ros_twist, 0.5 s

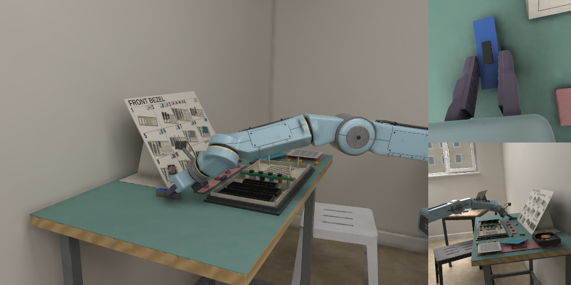R 918 -37 24, 70 -34 -63, -44 -90 0, 21. Base. Camera 806 896 352, 0 -98 -21, -100 0 0

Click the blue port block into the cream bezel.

twist: {linear: {x: -0.050, y: -0.022, z: 0.052}, angular: {x: 0.13, y: -0.06, z: 0.17}}
gripper: {position: 0.000}
cmd_vel: {linear: {x: 0.000, y: 0.000}, angular: {z: 0.000}}
